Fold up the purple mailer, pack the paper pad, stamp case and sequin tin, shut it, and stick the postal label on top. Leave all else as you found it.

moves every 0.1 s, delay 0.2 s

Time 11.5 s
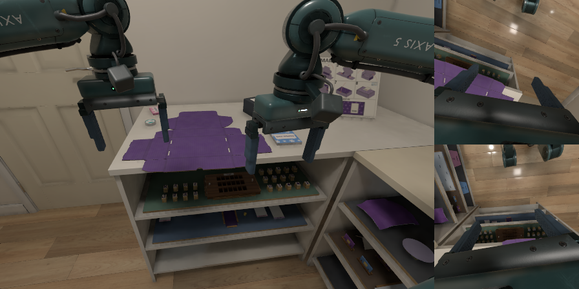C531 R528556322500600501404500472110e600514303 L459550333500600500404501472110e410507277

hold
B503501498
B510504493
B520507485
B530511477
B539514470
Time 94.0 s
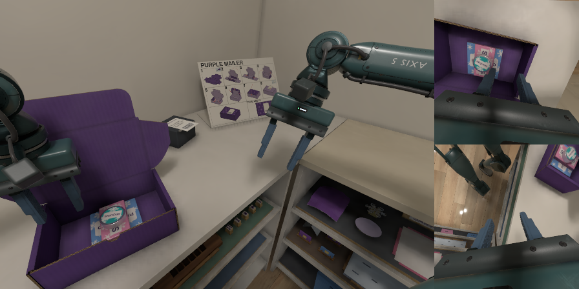C531 R527561332464590476411475537049e608520299 L429572306500600501415500448044e382511251

R468493515490507513464 L489537489e490516492
R468494515490507513500 L496541496499500500460
R468494515490507513500 L500527499500500500460
R468494515490507513500 L501509500500500500460
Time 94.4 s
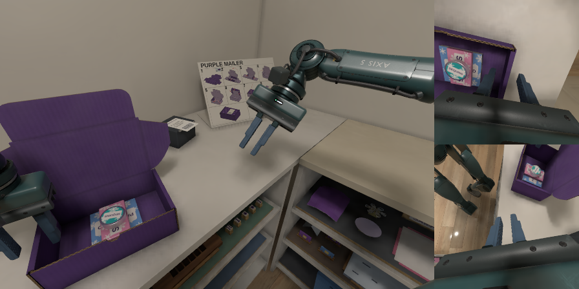C531 R515559338447579468420466549018e601521306 L422581299500600500415500448044e375517241

R468493515490507514500 L500500500500500500467
R468494515490507514500e485507512
R466493517490507513500e482508513
R464493520491507512500
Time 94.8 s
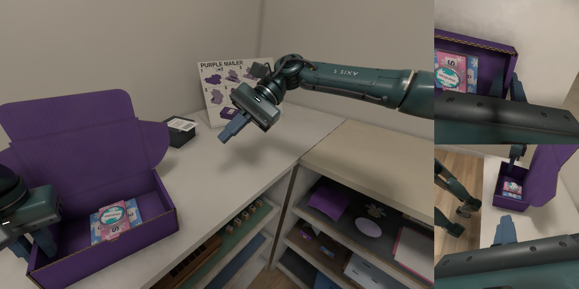C531 R501556344430561464433460563000e594525312 L422588299500600500415500448015e374520242

R462495526492506511500
R461496531494505509500
R462497535497503505500
R467499535
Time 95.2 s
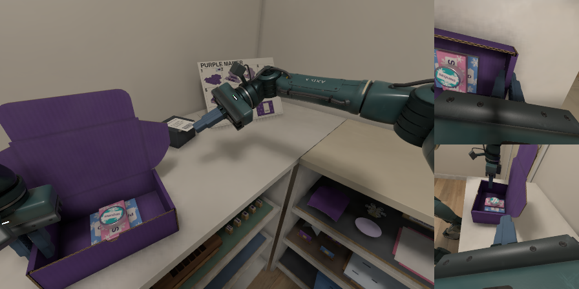C531 R483553355416540464448459575000e584529319 L422588299500600500415500448009e374520242

R480500523
R493500508
hold
hold
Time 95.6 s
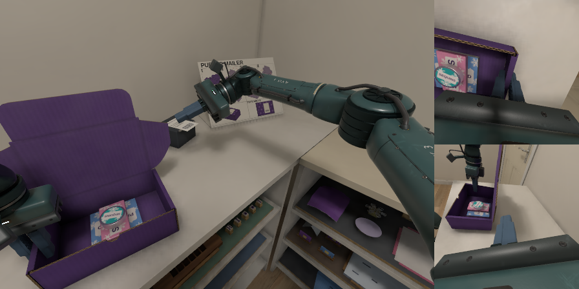C531 R472553366414537465451459577000e565533325 L422588299501600500415500448009e374520242

R482506490497500498500e494497499 L500502501
R468512479494500497514e488497501 L500503501
R477509475492500495500 L500504500
R497503477490500493525
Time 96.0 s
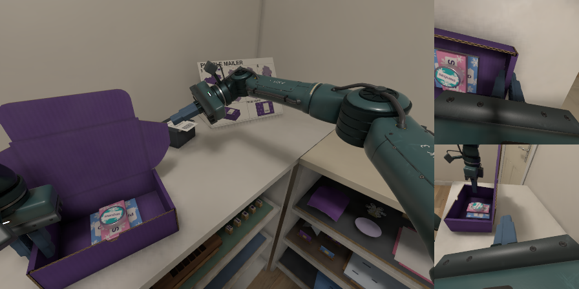C531 R467555363415538464450462578000e563533325 L422588299500600500415500448009e374520242

R505500477488500493500
R503500476488500493522
R497501477489500493500
R491502480490499493521
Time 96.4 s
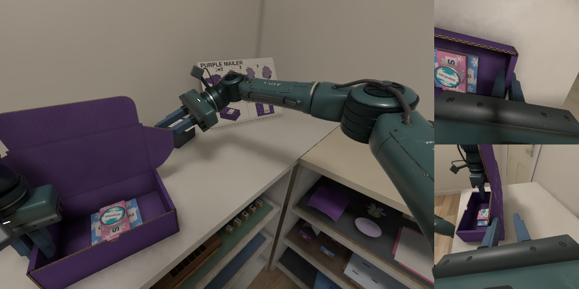C531 R464556354418540459448477582029e564530325 L422588299500600500414500448009e374520242

R484503484490499494500
R478502488492499495500
R475502490495500497500
R473502490499500500486e481498501
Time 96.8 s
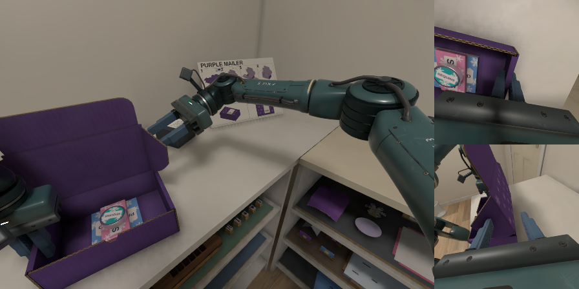C531 R461557346422541452446497584058e563529325 L422588299501600500414501449009e373520242

R475502491502500502500
R481501493505501503472
R486501495506501504500
R490500497506500504476
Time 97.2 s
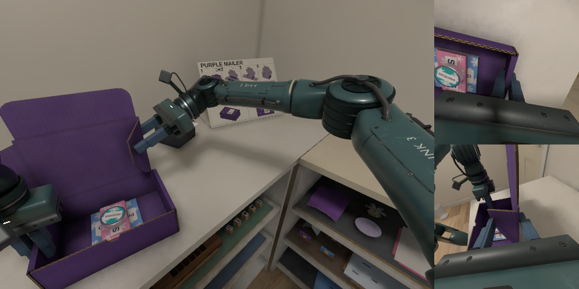C531 R451558341423541451446497584043e555528325 L422588299500600500415500448009e374520242

R494500498506500503500
R497501499506500503490
R500501500503500502492
R500502500501500501494
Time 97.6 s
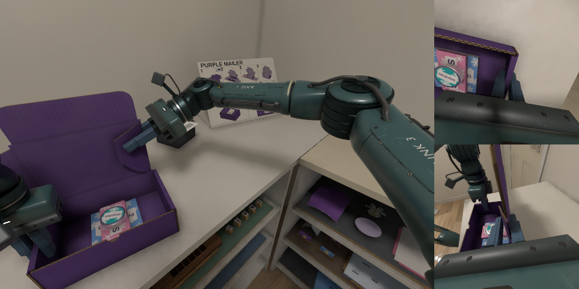C531 R447558340421541455446488584016e555528325 L422588299500600500415500448009e374520242

R500502501500501501495
R500501501500501500495
hold
R499501502501501501500
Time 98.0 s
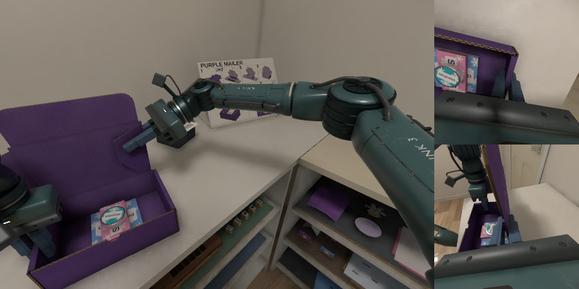C531 R447558339420540455446485583009e556529326 L422588299500600500415500448009e374520243

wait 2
R499503502 L499503500500500500521
R499505502 L499500500
L499480500
L497459500501499499478
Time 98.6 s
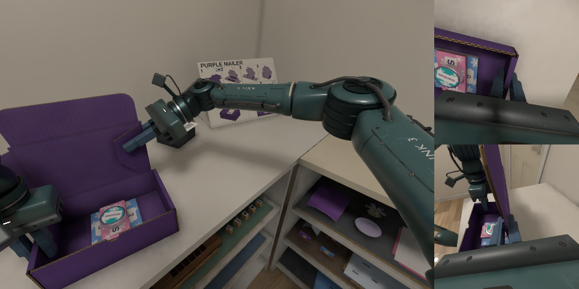C531 R447558340420540456446485583009e556529325 L422589299500600500415500448018e374520242

L488458499506497495500
L478469497510496491500e486511457
L473478496513495489500e485521451
L472484496513495488500e487528452
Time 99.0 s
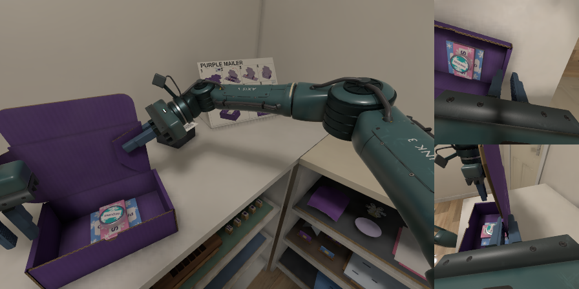C531 R447558340419539456447484583009e556529326 L418574298505600506416508446013e372518236

L472486496513495488500
L471486497514495488500
L472487501514496489500
L473487506515497489500
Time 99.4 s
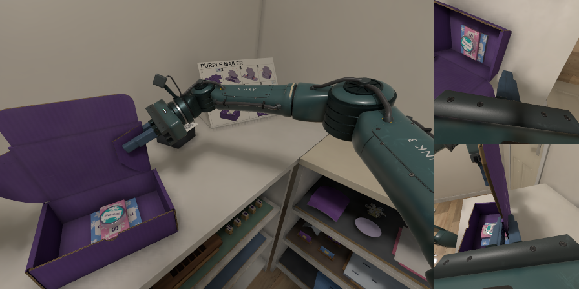C531 R447558340419539456447484583009e556529326 L406566296521594527424534444000e367530216

L475488515515498490500
L476489524516500491500
L479490533517503493500
L485491538516504495500
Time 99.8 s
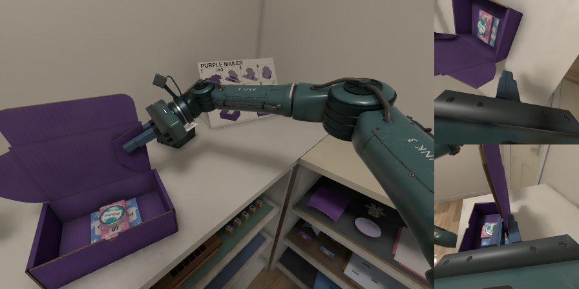C531 R447558340419539456447484583009e556529326 L396561299533583546432554450000e367540204

L508495535510502497500
L530500525
L533503503
L524504484
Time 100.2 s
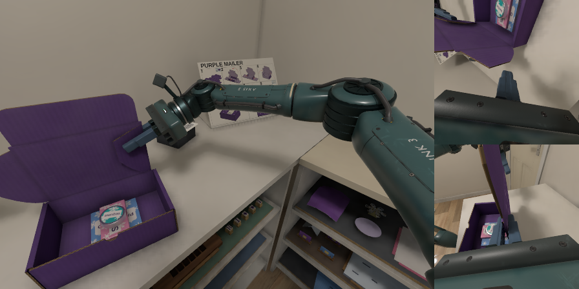C531 R447558340419539456447485583009e556529326 L391557314542568560436569466000e367538208

R499505500 L520504479499500499500
L521504483498501499500
L524505488496501498500
L526504493496500498500
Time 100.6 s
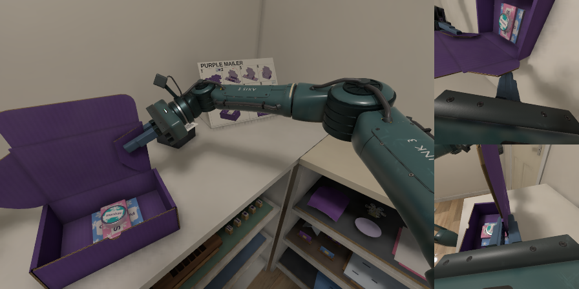C531 R448558340420539455446484583009e556529326 L404559310542568561437569466000e367540206

L527503500495500497500
R499505502501502500500 L525503504495501497500e499487513
R501505498506502503500 L517504502e500490509
R504505493512502506500 L508506498500500500500
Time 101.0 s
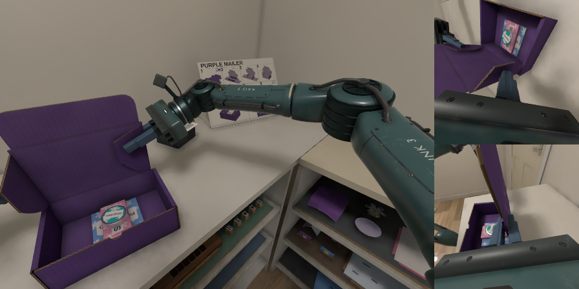C531 R448558339420540455445484582009e556529326 L414560308544570557439569462000e366539207

R506507490515502508500 L505509495502500501500
R507509489516502509500 L505510492503500502500
R507510489516501510500 L505511491503500502500
R507511489516500510500e522509497 L505512492503500501500
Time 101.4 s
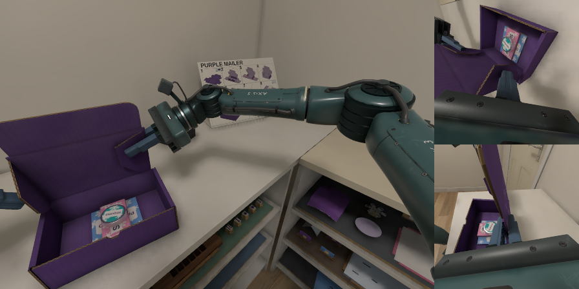C531 R450559336416538462449465579009e563530325 L418563307544570557438569463000e367538207

R507512490516500509500e520511497 L505513493503500501500
R507513490516501509500e519515497 L504513494503500502500
R506513491515500509500 L504513495503500502500
R505513492514500508500 L503513496503500502500
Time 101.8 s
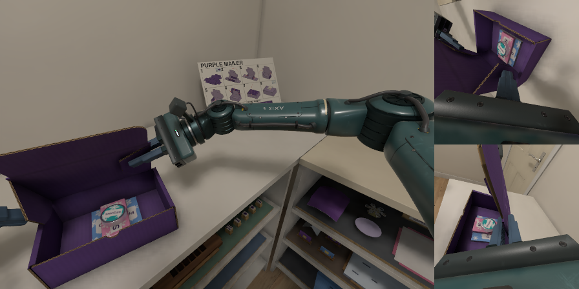C531 R452562332411534470455443569008e572534324 L420568304542568560437569465000e367542203

R504513493512500507500 L502511496
R504511495510500506500 L502509497502501501500
R502508497506500503500
L500502500500500500500
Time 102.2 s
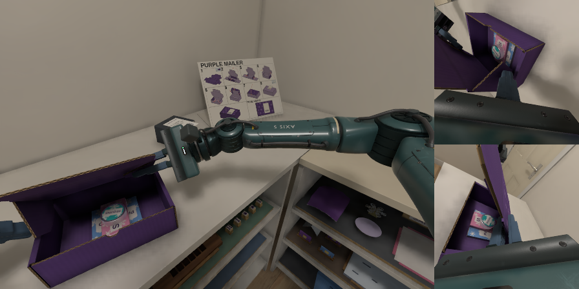C531 R455566328406526477465423554008e579541323 L422573301540567563435569468000e368545200

R500503500
hold
hold
L482491499498501499500
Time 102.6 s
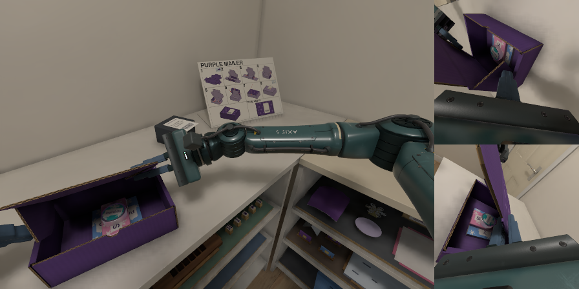C531 R455567327406525478467421551008e580544322 L422574301540567563434569469000e368546199

L468480497495501498500
L480468499494501499500
L501459503493500501500
L512454506493499503500
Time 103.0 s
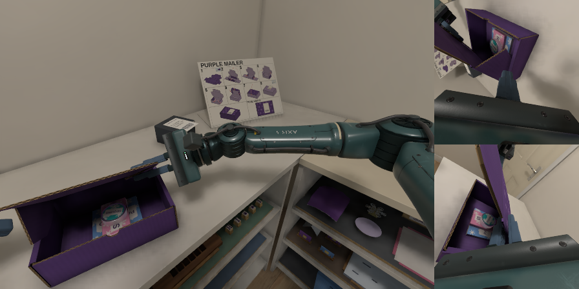C531 R455567327406525478467421551008e580544322 L414568300542569560435569467000e368547197

L517456507493499503500e498462530
L526466510494500503500
L535477513495500503500
L542488515496500502500
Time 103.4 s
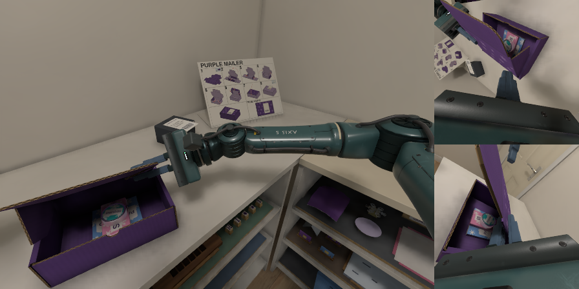C531 R455567327406525478467421551008e580544322 L419550303539576553433562460000e367535208

L545496516497500501500
L547499516498500501500e516465535
L546499516498500502500
L546498516498500502500
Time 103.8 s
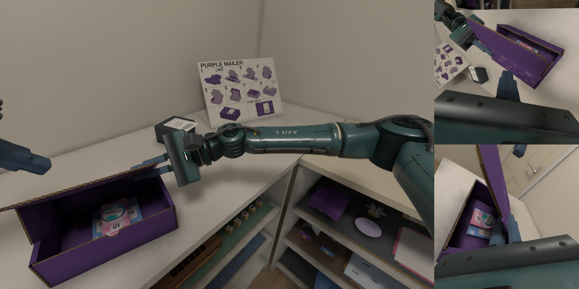C531 R455567327406525478467421551008e580544322 L435545308536580548431558456000e370518224

L546499517498500501500
L546499516498500501500e532472536
L543502513498500501500e532476531
L532514501499500501500e521486519
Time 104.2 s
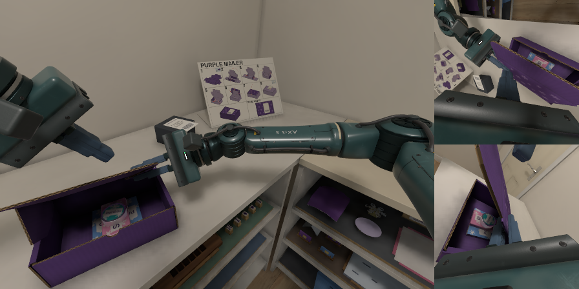C531 R455567327406525478467421551008e580544322 L458545316534583545429554454000e381504241

L517528489e507497507
L506530489e500502502
L502527494501500501500e500502503
L502528494504500503500e504497502
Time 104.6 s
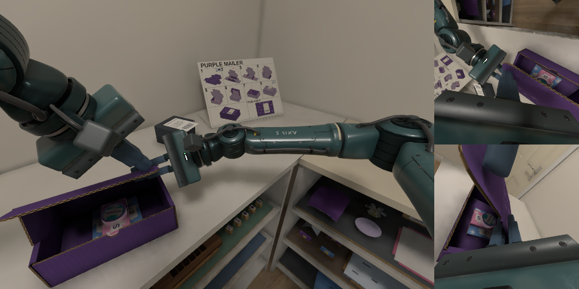C531 R455568327406526478467420551009e580544322 L470552315533584544429552453000e390498250

L503530492508500505500
R500498500 L500527498509501506500
R500497501499501502500 L495525506509501507500
R499497501500501503500 L491521512508500506500
